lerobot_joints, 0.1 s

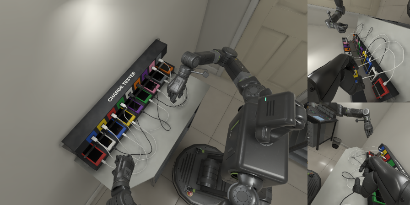R joints 61 61 -41 120 106 -71 -14, 373 -154 190, -6 22 -97, 35 92 19, 11, tips 18 29 106, 17 65 108, 6 43 74, -10 41 66, -21 39 60. L joints 66 64 -44 101 110 -65 -90, 520 254 217, 68 -17 -71, 25 97 0, 10, tips 17 -29 106, 17 -65 108, 6 -43 74, -10 -40 65, -21 -39 60. Torso joints 281. Base. Camera 317 336 1049, 17 -44 -88, -94 -34 -1
{"right_j1.pos": 60.9, "right_j2.pos": 60.8, "right_j3.pos": -40.7, "right_j4.pos": 120.5, "right_j5.pos": 106.4, "right_j6.pos": -70.7, "right_j7.pos": -14.1, "right_grip.pos": 11, "right_thumb_x.pos": 17.6, "right_thumb_y.pos": 28.5, "right_thumb_z.pos": 106.2, "right_index_x.pos": 17.4, "right_index_y.pos": 65.3, "right_index_z.pos": 107.7, "right_middle_x.pos": 6.2, "right_middle_y.pos": 43.3, "right_middle_z.pos": 74.3, "right_ring_x.pos": -9.7, "right_ring_y.pos": 40.7, "right_ring_z.pos": 65.7, "right_little_x.pos": -21.4, "right_little_y.pos": 38.7, "right_little_z.pos": 59.7, "left_j1.pos": 65.9, "left_j2.pos": 63.6, "left_j3.pos": -43.7, "left_j4.pos": 100.6, "left_j5.pos": 109.5, "left_j6.pos": -65.0, "left_j7.pos": -90.3, "left_grip.pos": 11, "left_thumb_x.pos": 17.2, "left_thumb_y.pos": -28.7, "left_thumb_z.pos": 106.2, "left_index_x.pos": 17.4, "left_index_y.pos": -65.1, "left_index_z.pos": 107.9, "left_middle_x.pos": 6.3, "left_middle_y.pos": -43.3, "left_middle_z.pos": 74.3, "left_ring_x.pos": -10.3, "left_ring_y.pos": -39.7, "left_ring_z.pos": 65.5, "left_little_x.pos": -21.4, "left_little_y.pos": -39.1, "left_little_z.pos": 59.6, "t1.pos": 280.6, "forward.pos": 0.0, "left.pos": 0.0, "turn_left.pos": 0.0}

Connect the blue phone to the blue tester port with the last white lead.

{"right_j1.pos": 56.1, "right_j2.pos": 72.1, "right_j3.pos": -34.3, "right_j4.pos": 120.8, "right_j5.pos": 117.3, "right_j6.pos": -71.8, "right_j7.pos": -22.9, "right_grip.pos": 11, "right_thumb_x.pos": 17.7, "right_thumb_y.pos": 28.1, "right_thumb_z.pos": 106.9, "right_index_x.pos": 17.1, "right_index_y.pos": 65.7, "right_index_z.pos": 107.8, "right_middle_x.pos": 6.2, "right_middle_y.pos": 43.5, "right_middle_z.pos": 74.6, "right_ring_x.pos": -9.9, "right_ring_y.pos": 40.8, "right_ring_z.pos": 65.1, "right_little_x.pos": -21.1, "right_little_y.pos": 38.8, "right_little_z.pos": 59.8, "left_j1.pos": 63.8, "left_j2.pos": 68.5, "left_j3.pos": -41.5, "left_j4.pos": 104.5, "left_j5.pos": 112.7, "left_j6.pos": -64.7, "left_j7.pos": -90.4, "left_grip.pos": 11, "left_thumb_x.pos": 17.4, "left_thumb_y.pos": -28.1, "left_thumb_z.pos": 106.1, "left_index_x.pos": 17.4, "left_index_y.pos": -64.7, "left_index_z.pos": 107.8, "left_middle_x.pos": 6.3, "left_middle_y.pos": -43.3, "left_middle_z.pos": 74.5, "left_ring_x.pos": -10.4, "left_ring_y.pos": -40.0, "left_ring_z.pos": 64.9, "left_little_x.pos": -20.9, "left_little_y.pos": -39.0, "left_little_z.pos": 59.1, "t1.pos": 280.6, "forward.pos": 0.1, "left.pos": 0.0, "turn_left.pos": 0.0}
